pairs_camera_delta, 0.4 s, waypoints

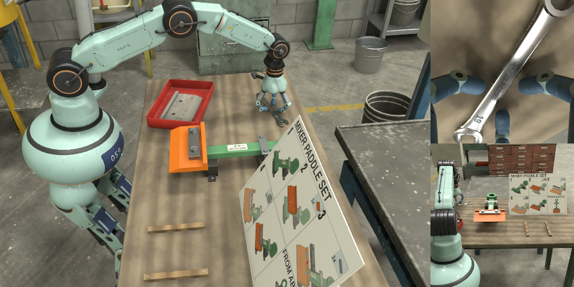R 216 -130 1400, 5 78 63, 95 -22 20, 42, tips 0 -29 133, 25 14 133, -25 15 132. Base. Camera 783, -4 -78 -62

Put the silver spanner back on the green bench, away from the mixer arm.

position x=-3 y=-32 z=-26 grip=+1 thumb thumb_x=+0 thumb_y=+0 thumb_z=+1 index index_x=+1 index_y=+0 index_z=+0 middle middle_x=+0 middle_y=+0 middle_z=+0
